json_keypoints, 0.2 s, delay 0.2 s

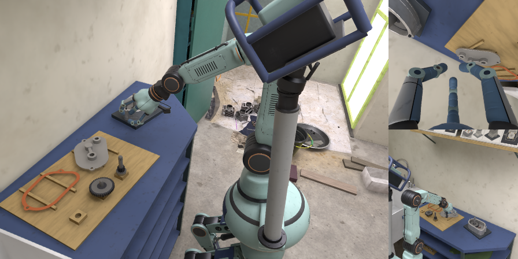R 462 -12 1017, 67 -3 -74, 7 100 3, 28, tips 0 -22 146, 19 11 147, -19 11 147. Base. Camera 85 788 1607, 12 -80 -59, -97 -23 11
{"arm": {"points": [381.9, -9.2, 1106.1, 460.6, -36.3, 1016.4, 463.9, 11.7, 1017.7], "thumb": [0.0, -22.0, 146.4], "index": [19.2, 10.7, 146.8], "middle": [-19.3, 11.0, 147.0]}, "base": [0.0, 0.0, 0.000]}

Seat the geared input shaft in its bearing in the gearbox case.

{"arm": {"points": [382.5, 62.0, 1122.2, 436.0, 46.9, 1013.2, 439.8, 94.4, 1019.0], "index": [19.1, 10.7, 146.8], "middle": [-19.2, 10.9, 147.0]}, "base": [0.1, 0.1, 0.000]}
